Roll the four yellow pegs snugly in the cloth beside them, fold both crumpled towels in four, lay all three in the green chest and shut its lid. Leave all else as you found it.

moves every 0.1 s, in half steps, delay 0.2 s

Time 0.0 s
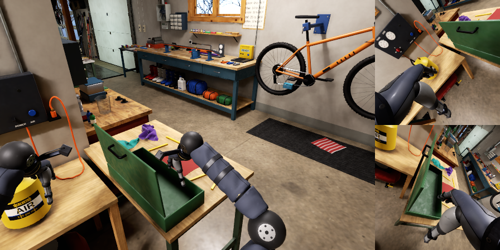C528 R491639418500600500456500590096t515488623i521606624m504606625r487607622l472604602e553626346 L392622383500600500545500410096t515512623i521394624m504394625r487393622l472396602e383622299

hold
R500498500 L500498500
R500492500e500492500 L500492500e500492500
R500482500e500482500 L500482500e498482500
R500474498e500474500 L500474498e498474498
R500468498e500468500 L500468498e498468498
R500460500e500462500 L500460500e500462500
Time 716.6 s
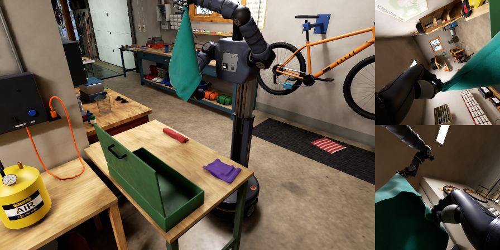C528 R487575576439454436484428568000t516541626i523552626m506549626r487547622l472549610e491630662 L502501555532533411592510537000t515452623i524446627m503455624r488453622l472451609e575509569

R479506528510482485500 L517546488520498514500e527496473
R479506526512482485500 L517548488520498516500e529498475
R479504526512484485500 L515548490520498514500e530498477
R479506526512484483500 L513548493520498514500e528498477
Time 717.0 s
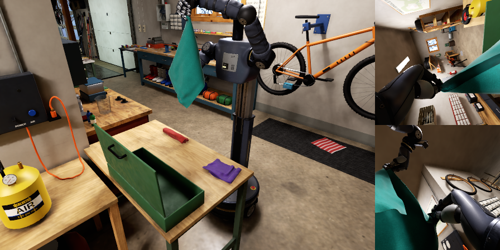C528 R483577581443467425466426558000t516542626i523552626m506549626r487547622l472549610e487629674 L506512552528549417591515540000t515452623i524446627m503455624r488453622l472451609e582508563

R479506526512484483500 L513548493518498514500e523504471
R479508526512484485500 L513550493518498514500e516514466
R479508524512482485500 L511550491517498512500e514518464
R481508524512482483500 L509550491515498512500e519512472
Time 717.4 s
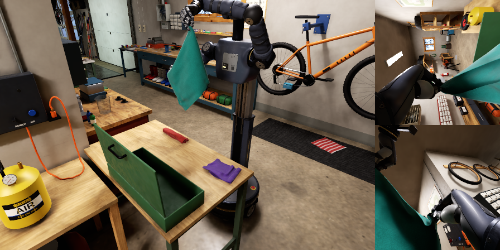C528 R478579587450481415451426546000t516542626i523552626m506549626r487547622l472549610e483626687 L508523551524562425588519543000t514452623i524446627m503455624r488453622l472451609e587509557

R481506524512484483500 L509550493516498514500e526504479
R481508524514484484500 L511550495515498512500e523508475
R481508524515484488500 L512548497515500512500e517516470
R480508522517484490500 L510550497513500513500
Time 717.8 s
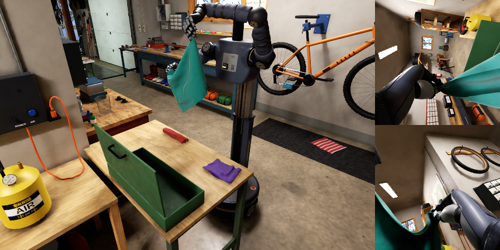C528 R474582591460496408437429531000t516542626i523552626m506549626r487547622l472549610e479619699 L510535550518572433586522547000t514452623i524446627m503455624r488453622l472451609e591511552

R480510520521484494500 L508552495513498513500
R480508520522486496500 L508552495513498513500
R480508520521486494500 L508552495513500513500
R480508520521484494500 L508552497513500513500
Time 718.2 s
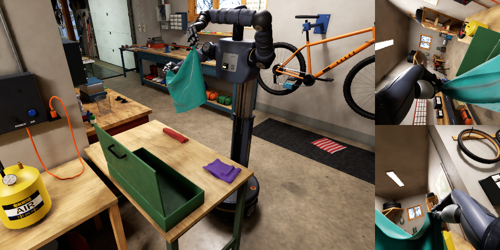C528 R471584595470509405431430515000t516542626i523552626m506549626r487547622l472549610e476608713 L512545549512579440583525549000t514452623i524446627m503455624r488453622l472451609e594516545

R482508520522484496500 L510550497513498513500e514522476
R484510520522486496500 L508550497511500513500
R484510520522486496500 L506552497511500513500
R482510518521484494500 L506554497511500511500
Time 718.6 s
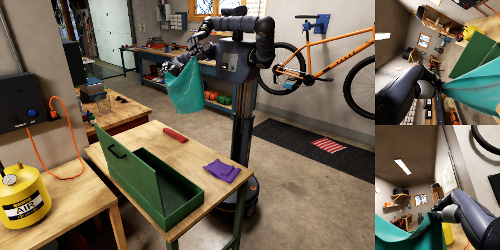C528 R467587600483528405427432493000t516543625i523552626m506549627r487547622l472549610e476594725 L513558549503586449580528552000t514452623i524446627m503455624r488453622l472451609e597522539

R482512516521484494500 L506554497509500511500
R484512516522484496500 L506552499509500511500
R484512516524486495500 L506552499511498511500e510526481
R484512516524486495500 L506552499511498513500
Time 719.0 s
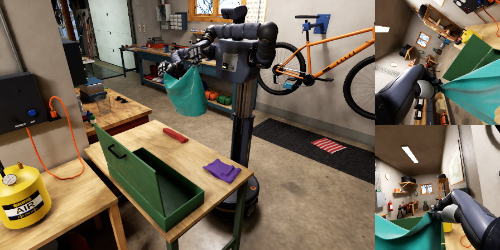C528 R464590603494541409426437477000t516543625i523552626m506549627r487547622l472549610e478582733 L514568549497589454578531554000t514452623i524446627m503455624r488453622l472451609e599528533

R486512516521484494500 L504552500509500513500e505542475
R485512514521484494500 L504554500509500511500
R485512514522486496500 L504554500509500511500
R487510511520486496500 L504548500507500511500
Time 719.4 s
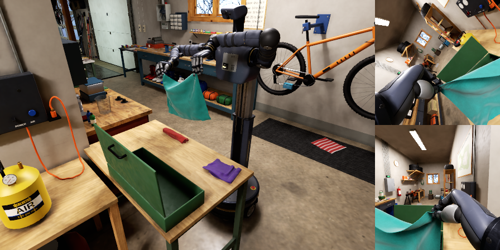C528 R461593607506556417427445458000t516543625i523552626m506549627r487547622l472549610e481575737 L514580549489592461575533557000t514452623i524446627m503455624r488453622l472451609e600536529

R489510511518488496500 L504542500507500509500
R489510511518488496500 L504542502507500509500
R489512509518488496500 L504544502507500509500
R493510507516488496500 L502538500507500509500
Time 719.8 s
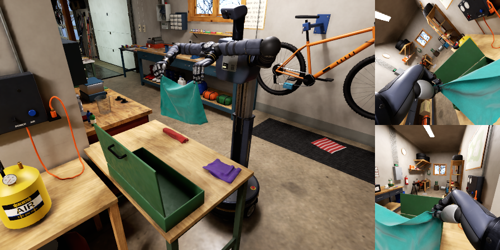C528 R458596610515566427431454444000t516543625i523552626m506549627r487547622l472549610e481573738 L515590549482592467572536559000t514452623i524446627m503455624r488453622l472451609e602544525

R496508504512490497500 L502526498e506514495
L502514500502500504500
L500504502
R500500502502500500500
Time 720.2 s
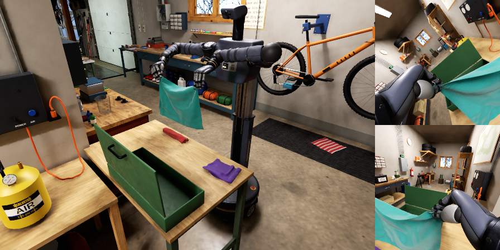C528 R457598611522573435434462435000t516544625i523552626m506549627r487547622l472549610e480573737 L515597549477593470570537561000t514452623i524446627m503455624r488453622l472451609e603548524

R500500502
hold
hold
hold
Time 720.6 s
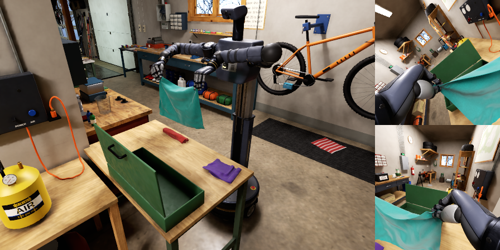C528 R457598612523573436434463435000t516544625i523552626m506549627r487547622l472549610e480573737 L515597549476593471570537561000t514452623i524446627m503455624r488453622l472451609e603548524

L502500500
hold
hold
hold
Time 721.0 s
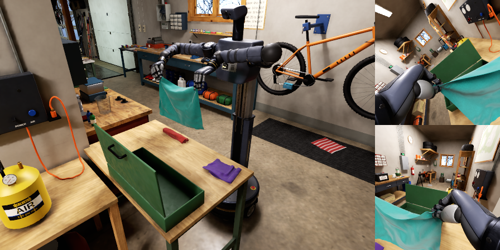C528 R457598612523573436434463435000t516544625i523552626m506549627r487547622l472549610e480573737 L515598549476593471570537561000t514452623i524446627m503455624r488453622l472451609e603548524

hold
hold
hold
hold
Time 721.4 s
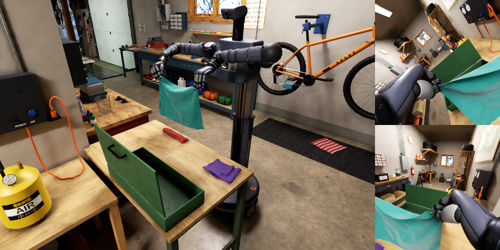C528 R457598612523573436434463435000t516544625i523552626m506549627r487547622l472549610e480573737 L515598549476593471570537561000t514452623i524446627m503455624r488453622l472451609e603548524

hold
R502506500 L500506500
R500516500e500514500 L500516500e498516500
R500530500e500530500 L500530500e500530500
R500540500e500538500 L500540500e500540500
R500548500e500540500 L500548500e498544500
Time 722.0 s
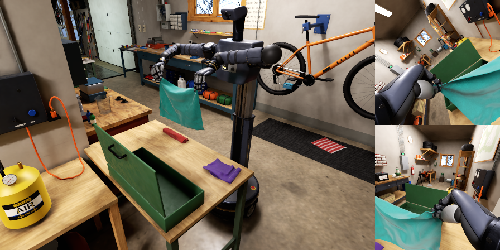C528 R457603612523573436434463435000t516544625i523552626m506549627r487547622l472549610e480576737 L515602549476593471570537561000t514452623i524446627m503455624r488453622l472451609e602552524

R500548500e500542500 L500550500e498546500
R500544500e500544500 L500544500e500544500
R500542500e500544500 L500542500e500544500
R502542500e500544500 L502542500e500542500
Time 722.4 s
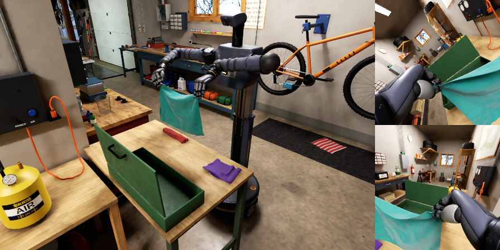C528 R457612612522573435434463435000t516544625i523552626m506549627r487547622l472549610e480585737 L515612549476593471570537561000t514452623i524446627m503455624r488453622l472451609e602561524

R502538500e500540500 L502540500e500540500
R500536500e500536500 L500536500e500536500
R500536500e500536500 L500536500e500538500
R500538500e500538500 L500536500e500538500
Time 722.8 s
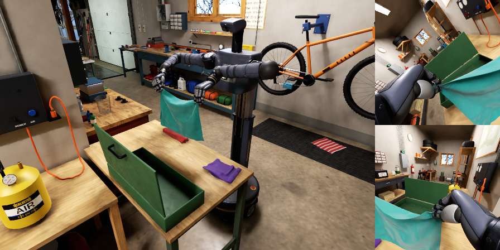C528 R457621612522573436434463435000t516544625i523552626m506549627r487547622l472549610e480594737 L515620549476593471570537561000t514452623i524446627m503455624r488453622l472451609e602570524

R500536500e500538500 L500536500e500538500
R500536500e500536500 L500536500e500536500
R502534500e500536500 L500534500e500536500
R502536500e500536500 L502536500e500536500
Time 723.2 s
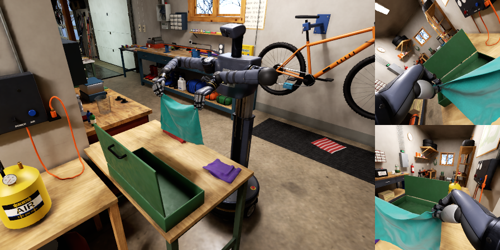C528 R457630612523573436434463435000t516544625i523552626m506549627r487547622l472549610e480602737 L515629549476593471570537561000t514452623i524446627m503455624r488453622l472451609e602578524

R500534500e500534500 L502532500e500534500
R500530500e500532500 L500530500e500530502
R500524502e500534502 L500524500e502530502
R500514502e500526502 L500514502e502520502
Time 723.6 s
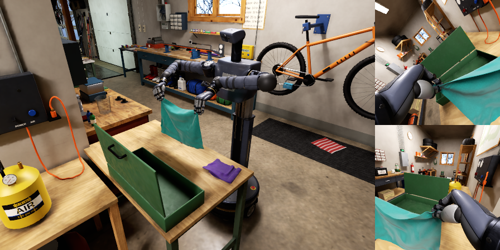C528 R457636612523573436434463435000t516544625i523552626m506549627r487547622l472549610e480609737 L515636549476593471570537561000t514452623i524446627m503455624r488453622l472451609e602585524

hold
hold
R502500500
hold
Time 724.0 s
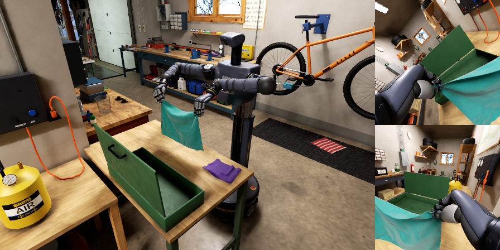C528 R457638612522573436434463435000t516544625i523552626m506549627r487547622l472549610e480613737 L515637549476593471570537561000t514452623i524446627m503455624r488453622l472451609e603588524

hold
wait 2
R500504502498500500500 L502504500498500500500
R500508502496498502500 L504508500496500502500
R501514506494498505500 L506514501496500504500
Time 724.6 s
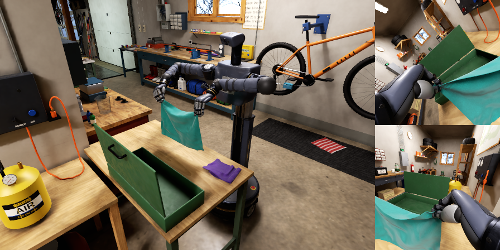C528 R457638612523573435434462435000t516544625i523552626m506549627r487547622l472549610e480613737 L515638549476592470570538561000t514452623i524446627m503455624r488453622l472451609e602588524

R503518508490498505500 L506520503495500509500
R505522508489498505500 L508524503491500509500
R503524510489498505500 L510526503491500509500
R503526510489498507500 L508526503491500509500
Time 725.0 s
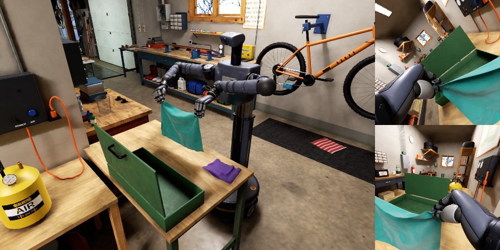C528 R457641613521570432436457436000t516544625i523552626m506549627r487547622l472549610e482612739 L516641550472590467568543559000t514452623i524446627m503455624r488453622l472451609e602591523

R503526510489498507500 L509526505491500511500
R503524510489498505500 L509524505493500509500
R503522508490498505500 L508522503493500509500e492514499
R503516506492498505500 L506516501495500507500
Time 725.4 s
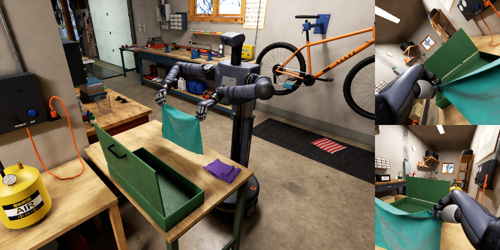C528 R458646615519565426439449439000t516543625i523552626m506549627r487547622l472549610e483612740 L518646550466586461565551556000t514452623i524446627m503454624r488453622l472451609e600596523

R502510504 L504510502
R500504502498500500500
L500502500498500500500
L500500500
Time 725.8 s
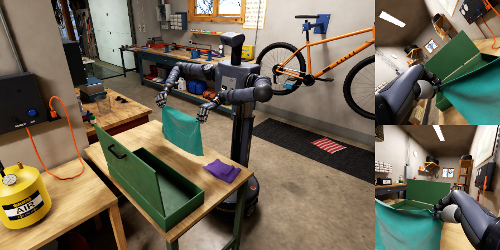C528 R458649616518562423441444441000t515543625i523552626m506549627r487547622l472549610e483613740 L519649551463583459563555554000t514452623i524446627m503454624r488453622l472451609e599598523

hold
hold
hold
hold
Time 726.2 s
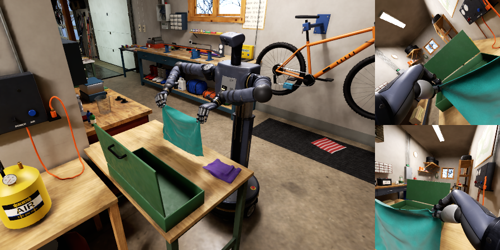C528 R458649616518561423441444441000t515543625i523552626m506549627r487547622l472549610e483613740 L519649551463583458563556554000t514452623i524446627m503454624r488453622l472451609e598598523

hold
hold
hold
hold
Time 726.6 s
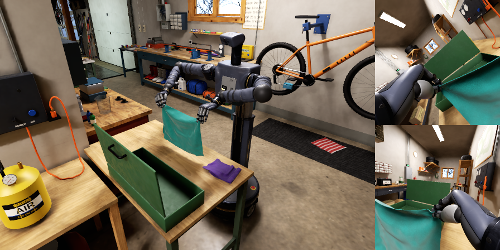C528 R458649616518561423441444441000t515543625i523552626m506549627r487547622l472549610e483613740 L519649551463583458563556554000t514452623i524446627m503454624r488453622l472451609e598598523

hold
hold
R502504502 L502504502
R505510506500500502500 L505510506500500502500
R509518509498500502500 L509518509
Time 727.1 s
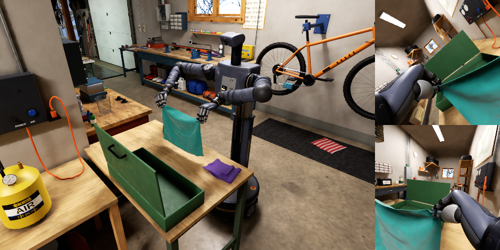C528 R458650616518561423441444441000t515543625i523552626m506549627r487547622l472549610e483613740 L519649551463583458563556554000t514452623i524446627m503454624r488453622l472451609e598598523

R511524511496500502500 L511526511498500502500
R509532509 L509530509498500504500
R507534505498500504500 L507534507498500504500e486522502
R502538502498500504500 L502538502e484520504
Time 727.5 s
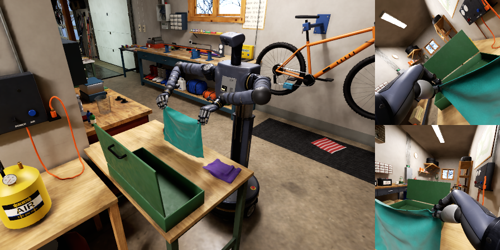C528 R460655618517561422442442442000t515543625i523552626m506549627r487547622l472549610e484613741 L521654553461582457562558553000t514452623i524446627m503454624r488453622l472451609e596602523

R498538498498500502500 L498538498498500502500
R493534493 L493534493498500502500
R489528489498500502500 L491528489
R484522486 L484522484
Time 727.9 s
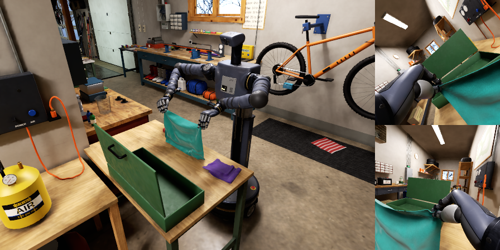C528 R459663617516560421444440443000t515543625i523552626m506549627r487547622l472549610e482616738 L520663552459580456561559553000t514452623i524446627m503454624r488453622l472451609e594607523

R478516480500502500500 L477516478
R473510475502502498500 L473512475e500498500
R471510473502500498500 L471510473e498494500
R471512475 L473512475502500498500e498494500
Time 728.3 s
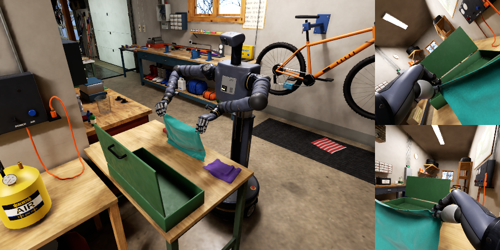C528 R455666612516560422443441443000t515543625i523552626m506549627r487547622l472549610e479620734 L515667547459580456561559553000t514452623i524446627m503454624r488453622l472451609e594609523

R475516477502500498500 L477514476
R478520480504500498500 L480518480502500498500
R478522482504500498500 L480522482504500498500
R480522482 L480524482504500498500
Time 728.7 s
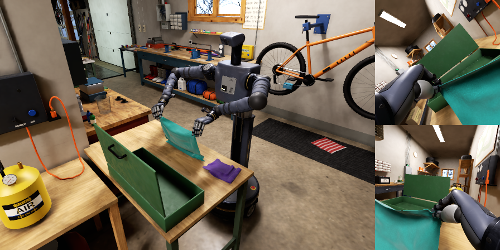C528 R449670608517561423442443442000t515543625i523552626m506549627r487547622l472549610e475624728 L510670543461582457562557554000t514452623i524446627m503454624r488453622l472451609e593609523

R480526482502502498500 L480526482502500498500
R480526482504502498500 L480526482502500498500
R480526482504500498500 L480526482504500498500e489508505
R480526482504500498500 L480526482504500498500e487504506
